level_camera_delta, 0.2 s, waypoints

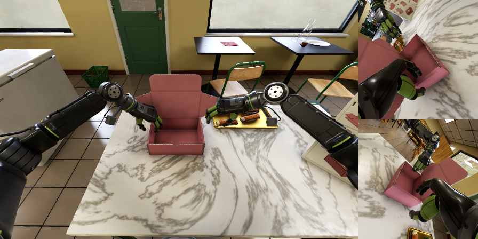R 155 412 418, -25 95 20, -96 -28 10, 55, tips 15 12 124, 24 82 125, 6 81 125, -10 40 64, -22 39 57. L -128 459 423, -2 99 15, -100 -2 0, 34, tips 15 -22 125, 24 -71 126, 6 -72 125, -10 -40 64, -22 -40 58. Base. Camera 547, 0 69 72, 100 0 0

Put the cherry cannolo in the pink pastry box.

R540498519501519508501t500500500i500500500m500500500r500500502l501500502 L493481494501497497499t500500500i500500500m500500500r500500502l501500502 B500500500
